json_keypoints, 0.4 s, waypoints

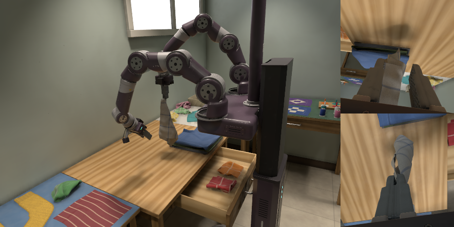R 450 -56 1160, 0 0 -100, -100 0 0, 2. L 456 145 992, -6 -67 -74, 100 -9 0, 39. Base. Camera -282 989 1485, 53 -78 -32, -84 -54 -7
{"right": {"points": [449.2, -56.0, 1279.9, 460.8, -56.2, 1159.9, 438.5, -56.2, 1159.8]}, "left": {"points": [462.5, 225.2, 1081.5, 485.1, 142.5, 992.5, 426.2, 147.8, 992.3]}, "base": [0.0, 0.0, 0.000]}

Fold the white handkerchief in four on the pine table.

{"right": {"points": [449.1, -55.9, 1279.9, 462.4, -56.1, 1160.0, 437.0, -56.2, 1159.9]}}
